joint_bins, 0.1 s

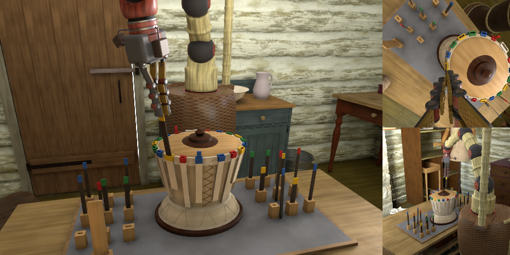R joints 41 33 16 66 6 74 -76, 554 -419 393, -6 18 -98, -53 83 19, 2. Torso joints 410. Base. Camera 1141 -642 551, -84 44 -32, 47 88 0

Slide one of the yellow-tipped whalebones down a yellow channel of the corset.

128 128 129 129 128 125 128 0 128 128 128 128
